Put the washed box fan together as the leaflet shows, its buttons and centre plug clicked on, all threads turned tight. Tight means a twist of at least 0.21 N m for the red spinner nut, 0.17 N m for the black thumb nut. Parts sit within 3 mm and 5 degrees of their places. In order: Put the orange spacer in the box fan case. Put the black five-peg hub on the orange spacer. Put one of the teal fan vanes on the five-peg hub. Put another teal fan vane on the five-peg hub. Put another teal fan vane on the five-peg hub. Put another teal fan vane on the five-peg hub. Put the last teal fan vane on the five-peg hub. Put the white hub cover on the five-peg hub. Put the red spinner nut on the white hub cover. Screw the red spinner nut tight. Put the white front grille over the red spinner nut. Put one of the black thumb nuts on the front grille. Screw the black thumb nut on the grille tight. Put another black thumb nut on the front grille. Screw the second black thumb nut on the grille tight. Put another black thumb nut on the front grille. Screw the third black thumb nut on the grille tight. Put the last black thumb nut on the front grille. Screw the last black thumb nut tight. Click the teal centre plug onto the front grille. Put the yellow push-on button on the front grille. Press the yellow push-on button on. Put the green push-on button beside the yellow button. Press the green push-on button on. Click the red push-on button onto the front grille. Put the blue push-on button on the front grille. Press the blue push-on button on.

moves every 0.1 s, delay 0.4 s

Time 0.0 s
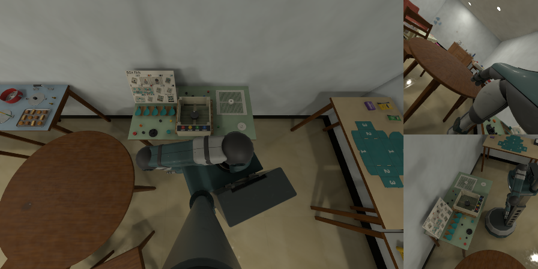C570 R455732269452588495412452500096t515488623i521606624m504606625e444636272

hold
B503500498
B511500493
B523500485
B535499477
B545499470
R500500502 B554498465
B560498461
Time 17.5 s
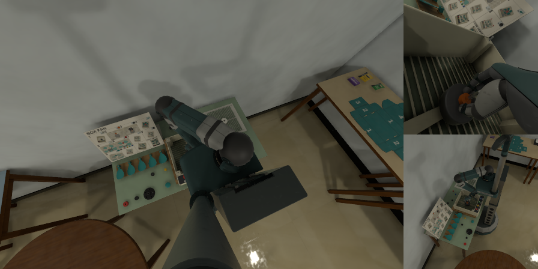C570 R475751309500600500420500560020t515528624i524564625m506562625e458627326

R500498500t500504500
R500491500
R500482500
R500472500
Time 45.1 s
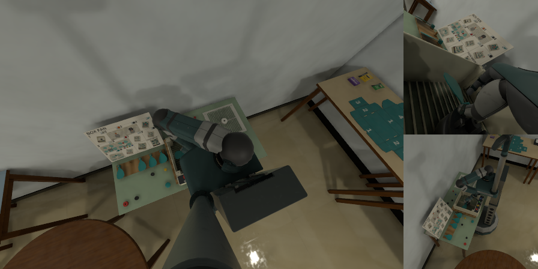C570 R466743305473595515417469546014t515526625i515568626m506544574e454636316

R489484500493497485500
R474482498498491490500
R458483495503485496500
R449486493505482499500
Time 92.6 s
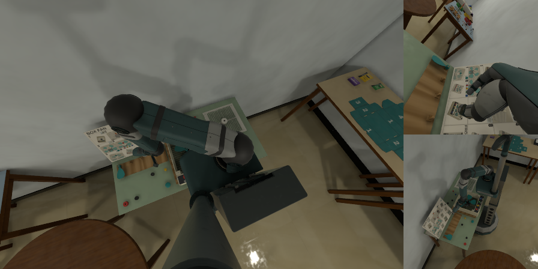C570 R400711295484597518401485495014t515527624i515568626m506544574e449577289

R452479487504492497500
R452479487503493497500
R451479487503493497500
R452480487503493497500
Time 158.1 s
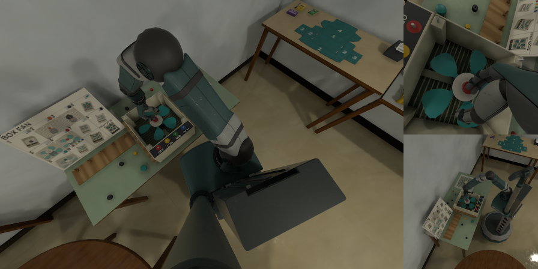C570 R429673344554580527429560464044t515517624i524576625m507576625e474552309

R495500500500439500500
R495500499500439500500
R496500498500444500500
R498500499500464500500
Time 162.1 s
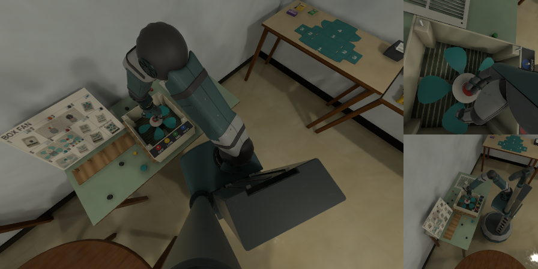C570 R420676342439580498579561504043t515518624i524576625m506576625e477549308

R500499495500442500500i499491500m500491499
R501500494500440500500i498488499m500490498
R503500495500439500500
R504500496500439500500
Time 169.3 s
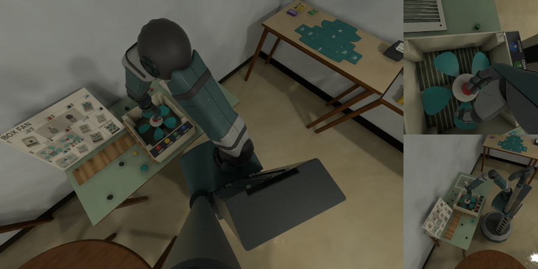C570 R421671343438578510577563490045t515517624i524578625m506577625e480546306

R500504502518447501500
R499503501519448500500
R499502500521449498500
R499502499522450497500
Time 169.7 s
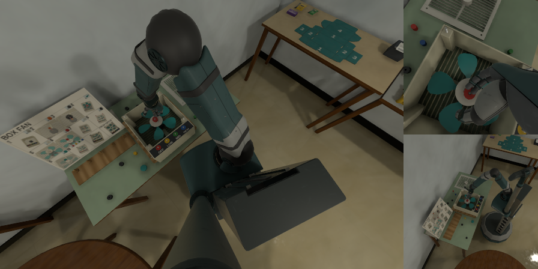C570 R422670342437574477559565549045t515517624i524577625m506577625e484543306

R498503498524450496500
R498504496525451495500
R498504495526452494500
R499504495528453493500
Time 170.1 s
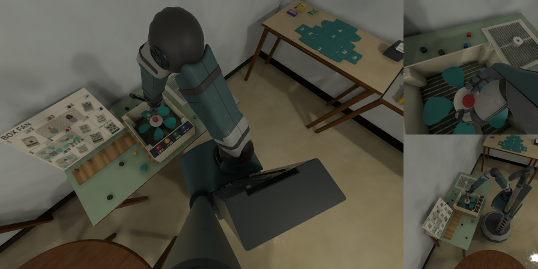C570 R423672342463583459503545589045t515517624i524577625m506577625e485543307

R500506494528454493500
R500507493528457492500
R501508494525464493500
R501507495519474495500
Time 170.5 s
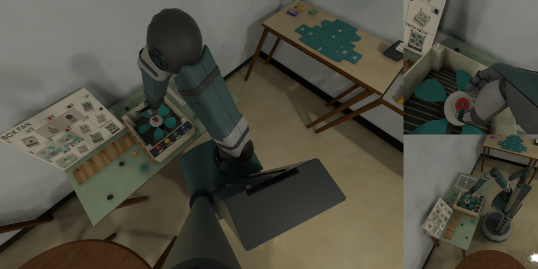C570 R424674342494597477441515579045t515517624i524577625m506577625e484544306

R501505497512483497500
R500502499506492499500
R500501499
hold
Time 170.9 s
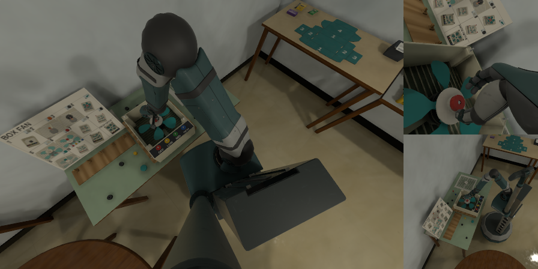C570 R424676341506598518405500532045t515517624i524577625m506577625e482545305

hold
R501507500
R501514500
R500515500
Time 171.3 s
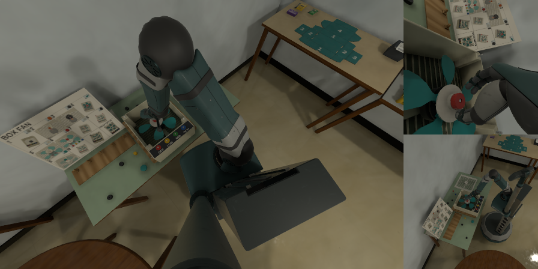C570 R424678341505595531402500518045t515517624i524577625m506577625e480546305

R500510500
R501505499
R500502500500500500500
hold
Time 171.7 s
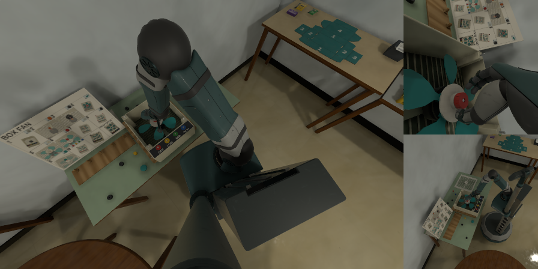C570 R425681341505595530402500518045t515517624i524577625m506577625e478547306

R500500500t500505500i500495500m500495500
hold
Ri500495500m500495500
Rt500504500i500495500m500495500
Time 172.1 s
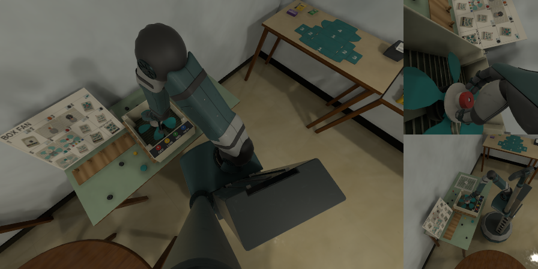C570 R425683341505595530402500518045t515517624i524577625m506577625e476549307

Rt500504500i500495500m500495500
Ri500495500m500495500
Rt500504500i500495500m500499500
Rt500504500i500495500
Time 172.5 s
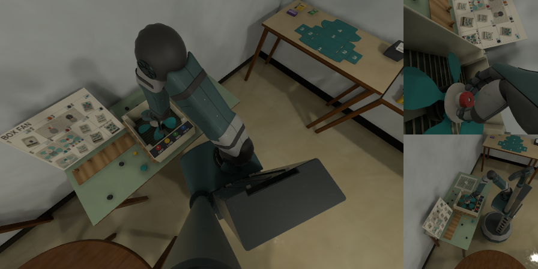C570 R425683341505595530402500518036t515521624i524572625m506572625e476549307

Rt500504500i500499500
Rt500505499i499496499m500495498
Rt501517495i498491497m500489496
Rt503527490i498485495m499484494
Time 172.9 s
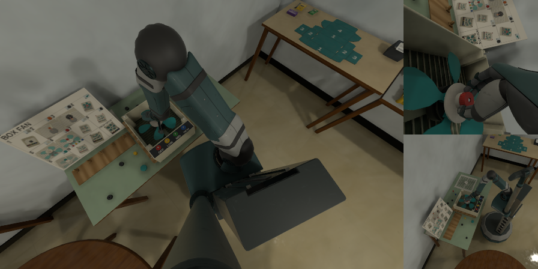C570 R425683341505595530402500518028t515525624i524566626m506569626e477549307

Rt503529489i498484495m499484494
Rt503529489i498483495m499484494
R500499500499501500500
R500499501497503500500
R500499502495506501500t501522493i498488496m500487495
R500499502494508502500t501520494m501488496
R500499502494509502500t502523492i497488496m500487495
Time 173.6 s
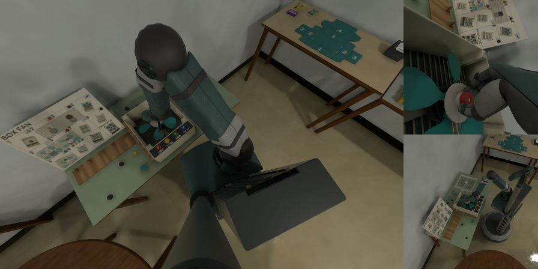C570 R425684341505595530402500518023t516528624i524565625m505567625e476549307

R501499502494509502500t501520494i498489497m500488496
R501499502494509502500
R501499503494509502500t502523492i498488496m500487495
R501499503494510503500t503526490i497487495m499486494
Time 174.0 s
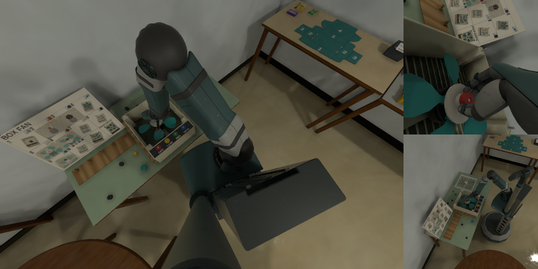C570 R424683341506597522404500527023t515527624i524564625m506567625e477549307

R501499502494510503500t504529489i497486495m499484494
R502499502494509503500
R502499503494509503500
R502499503495509503500
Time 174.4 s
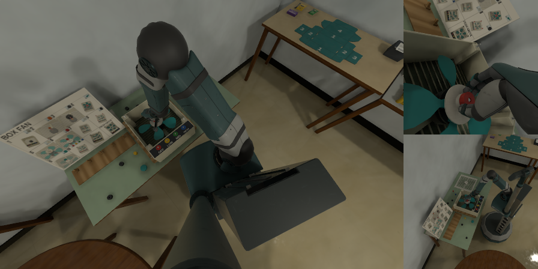C570 R424683341505599513408500539022t515528624i524563625m507566625e477549308

R502499503495509504500
R502499503495510504500
R502499503494510504500
R502499502495510504500
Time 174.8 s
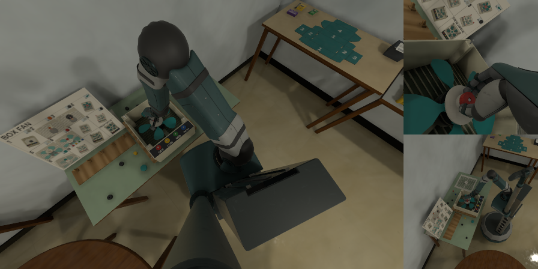C570 R424683341502600504414500551021t514528624i524563625m506566625e478549309

R502499502495509504500
R503499502495509504500
R503499503495509504500
R503500502496508504500
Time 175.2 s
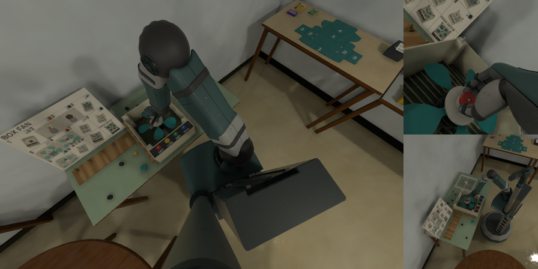C570 R424683341497600496422500562021t515528624i524563625m506566625e478549309

R502499501497506503500
R502499501
hold
hold
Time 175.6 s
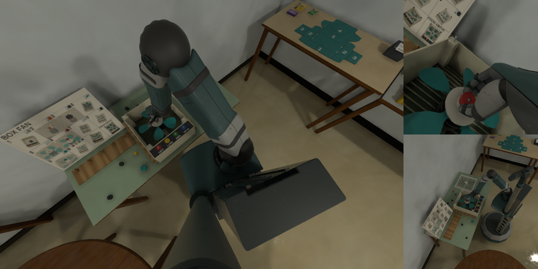C570 R424683341490599491430500572021t514528624i524563625m506566625e479549310

Rt503515496i499493498m500492498
Rt499500500i500499500m500499500
Rt500498500i500502500m500502500
Rt500496500i500504500m500504500
Rt500491499i500512499m500510499
Rt501489500i500515500m500511500
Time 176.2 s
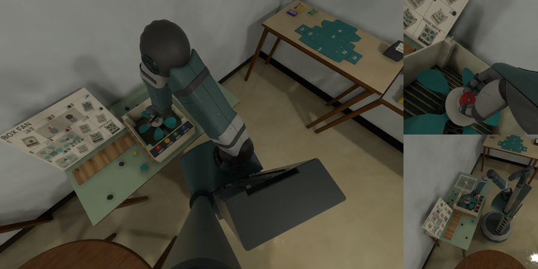C570 R424683341488599489433500574021t514528624i524563625m506566625e479549310

Rt501492500i499511500m500506500
Rt501497500i499504500
Ri499499500
hold
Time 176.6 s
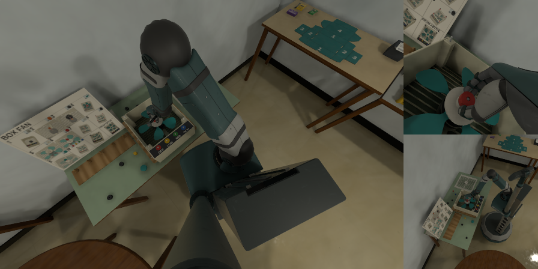C570 R425683341488599489433500574031t514523624i524568625m507571625e478549310

R499500500502497498500i500499500
R499499499504491496500
R499499499507487494500
R499499498508485493500
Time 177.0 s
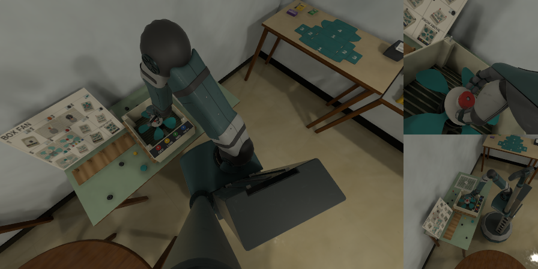C570 R425683341488599489433500574046t515516624i524578625m506577625e479549310

R499500498508484493500
R499500498509484494500
R499500498509484494500
R500500498510484495500
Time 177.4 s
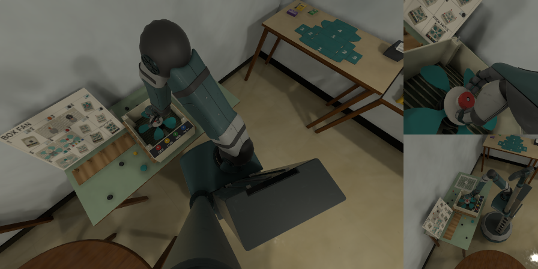C570 R424683341495600495423499564046t515516624i524577625m506577625e478549309

R500500498510484496500
R500501497511485496500
R500502497510486496500
R500502498510487497500
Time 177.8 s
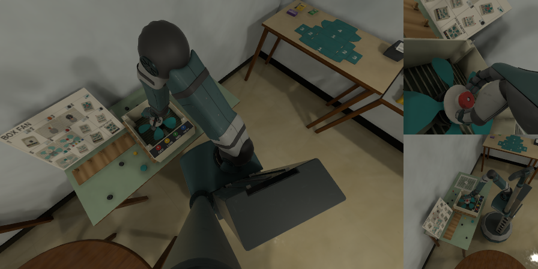C570 R424683341504600509410500545046t515516624i524577625m506577625e478549308

R501501498507491498500
hold
R500500500501499500500
hold
